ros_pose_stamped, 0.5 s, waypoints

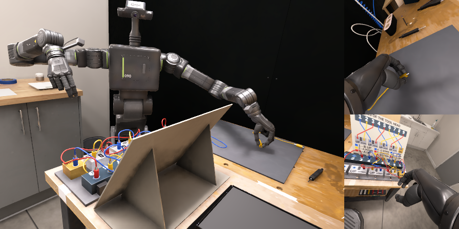R 435 -265 1089, -5 25 -97, 98 18 0, 26, tips 15 26 124, 24 67 125, 6 67 125, -10 41 66, -21 39 60. L 556 536 901, 0 0 -100, -60 -80 0, 8, tips 15 -35 124, 23 -58 125, 7 -58 125, -10 -42 56, -22 -42 51. Base. Camera 1276 -110 1292, -91 26 -32, 25 96 8
right_pose: {position: {x: 0.4345, y: -0.2651, z: 1.0886}, orientation: {x: -0.636, y: -0.760, z: -0.083, w: 0.100}}
right_gripper: {position: 0.0263}
right_thumb: {thumb_x: 0.0151, thumb_y: 0.0257, thumb_z: 0.1241}
right_index: {index_x: 0.0237, index_y: 0.0669, index_z: 0.1253}
right_middle: {middle_x: 0.0062, middle_y: 0.0671, middle_z: 0.1254}
right_ring: {ring_x: -0.0098, ring_y: 0.0406, ring_z: 0.0658}
right_little: {little_x: -0.0211, little_y: 0.0395, little_z: 0.0597}
left_pose: {position: {x: 0.5560, y: 0.5360, z: 0.9011}, orientation: {x: -0.949, y: 0.315, z: 0.001, w: 0.001}}
left_gripper: {position: 0.0081}
left_thumb: {thumb_x: 0.0149, thumb_y: -0.0349, thumb_z: 0.1237}
left_index: {index_x: 0.0234, index_y: -0.0580, index_z: 0.1255}
left_middle: {middle_x: 0.0065, middle_y: -0.0580, middle_z: 0.1248}
left_ring: {ring_x: -0.0101, ring_y: -0.0425, ring_z: 0.0558}
left_little: {little_x: -0.0221, little_y: -0.0420, little_z: 0.0506}
base: {forward: 0.0000, left: 0.0000, turn_left: 0.000}

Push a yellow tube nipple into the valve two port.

right_pose: {position: {x: 0.4346, y: -0.2652, z: 1.0887}, orientation: {x: -0.636, y: -0.761, z: -0.084, w: 0.099}}
right_gripper: {position: 0.0261}
right_thumb: {thumb_x: 0.0153, thumb_y: 0.0258, thumb_z: 0.1241}
right_middle: {middle_x: 0.0064, middle_y: 0.0676, middle_z: 0.1255}
right_little: {little_x: -0.0217, little_y: 0.0395, little_z: 0.0593}
left_pose: {position: {x: 0.5556, y: 0.5370, z: 0.8869}, orientation: {x: -0.949, y: 0.315, z: 0.000, w: 0.001}}
left_gripper: {position: 0.0000}
left_thumb: {thumb_x: 0.0153, thumb_y: -0.0436, thumb_z: 0.1209}
left_index: {index_x: 0.0226, index_y: -0.0534, index_z: 0.1240}
left_middle: {middle_x: 0.0055, middle_y: -0.0530, middle_z: 0.1228}
left_ring: {ring_x: -0.0101, ring_y: -0.0435, ring_z: 0.0558}
left_little: {little_x: -0.0217, little_y: -0.0420, little_z: 0.0505}
